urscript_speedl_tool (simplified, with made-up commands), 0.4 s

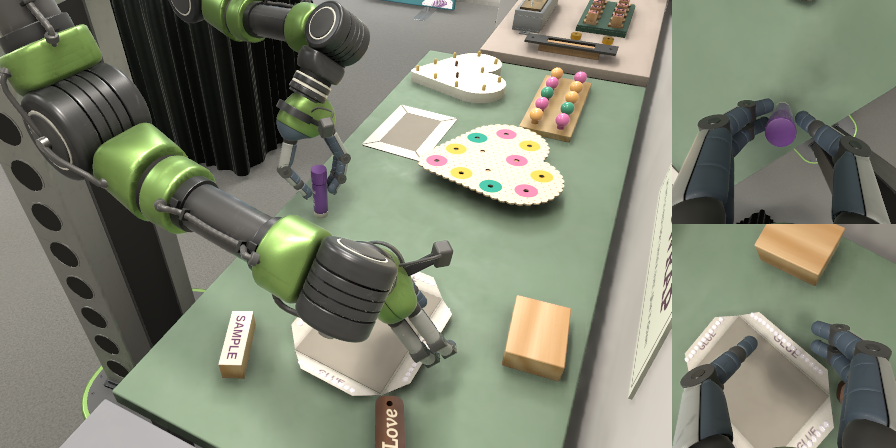R 97 550 453, 52 84 18, 22 7 -97, 59, tips 0 -39 145, 12 38 147, -12 38 147. L -46 541 733, 12 96 -23, -92 2 -39, 25, tips 0 21 145, 12 -19 146, -12 -22 147. Base. Camera 601, -2 65 76, 100 3 0

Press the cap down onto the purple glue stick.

right: speedl(in_tool([0.000, 0.000, 0.000, 0.00, 0.00, 0.00]), a=5)
right: rq_move(135)
right: set_thumb([0.000, 0.000, 0.000])
right: set_index([0.000, 0.000, 0.000])
right: set_middle([0.000, 0.000, 0.000])
left: speedl(in_tool([0.000, 0.000, 0.000, 0.00, 0.00, 0.00]), a=5)
left: rq_move(175)
left: set_thumb([0.000, 0.005, 0.003])
left: set_index([0.000, -0.005, 0.000])
left: set_middle([0.000, 0.000, 0.000])
set_base([0.000, 0.000, 0.000])
